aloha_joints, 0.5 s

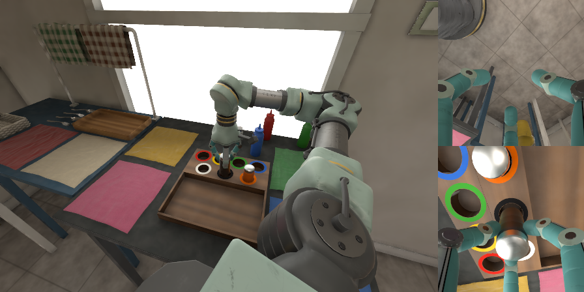R joints 106 90 -98 122 -126 119 106, 321 -464 103, 0 1 -100, 43 90 0, 32, tips 0 -23 146, 22 13 146, -21 12 146. L joints 101 58 -79 114 -127 136 98, 419 300 199, 0 0 -100, 0 100 0, 58, tips 0 37 146, 32 -19 147, -32 -19 147. Torso joints 277. Base. Head -55 38. Camera 74 -72 525, 45 -65 -62, -82 -57 0
[1.768, 1.012, -1.373, 1.987, -2.209, 2.367, 1.709, 0.41, 0.000, 0.037, 0.146, 0.032, -0.019, 0.147, -0.032, -0.019, 0.147, 1.852, 1.578, -1.709, 2.121, -2.202, 2.085, 1.852, 0.22, 0.000, -0.023, 0.146, 0.022, 0.013, 0.146, -0.021, 0.012, 0.146, 0.277, 0.000, 0.000, 0.000, -0.959, 0.662]

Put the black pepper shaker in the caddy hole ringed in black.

[1.768, 1.012, -1.373, 1.987, -2.209, 2.367, 1.709, 0.40, 0.000, 0.037, 0.146, 0.032, -0.019, 0.146, -0.032, -0.019, 0.147, 1.825, 1.586, -1.727, 2.125, -2.196, 2.028, 1.877, 0.12, 0.000, -0.011, 0.140, 0.006, 0.003, 0.138, -0.006, 0.004, 0.139, 0.277, 0.000, 0.000, 0.000, -0.959, 0.662]
